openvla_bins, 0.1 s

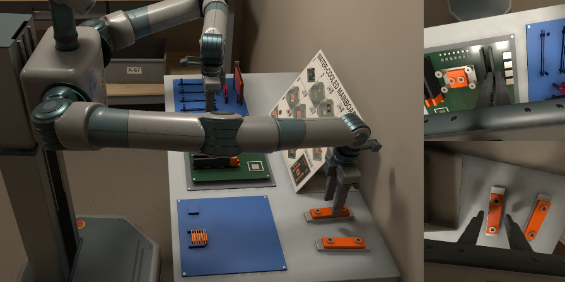R 339 178 1357, -3 79 62, 14 61 -78, 50. L -9 -87 1619, -4 78 62, -10 -62 78, 6. Base. Camera 1863, 4 -79 -61

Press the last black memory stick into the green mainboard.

128 128 128 128 128 128 99 128 128 128 128 128 128 0 128 128 128
